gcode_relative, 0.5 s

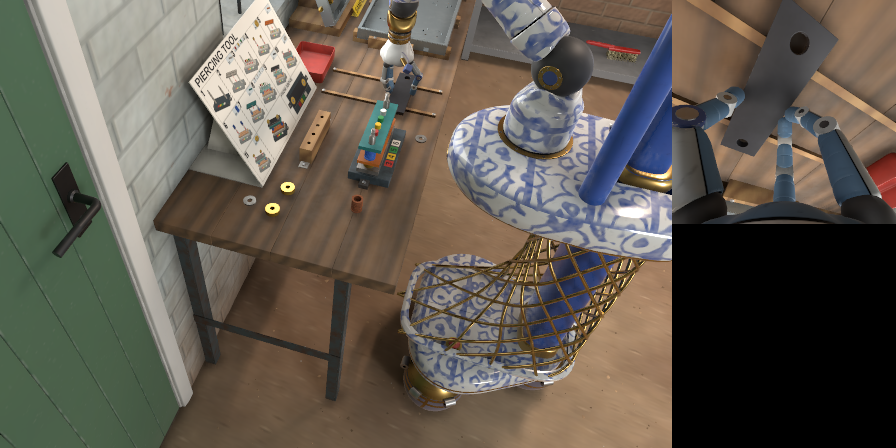R 423 -308 788, -2 1 -100, 100 0 -2, 34, tips 0 -57 146, 6 6 149, -8 6 148. Base. Camera 231 1048 1745, 15 -64 -75, -96 -29 5

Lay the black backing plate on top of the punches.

G91 G1 X0.3 Y-0.8 Z1.7 A0.0 B0.0 C0.0 S24.3
M100 (thumb) 0.0 15.1 -0.8
M100 (index) -14.3 -8.7 -10.2
M100 (middle) 11.5 -6.6 -9.7
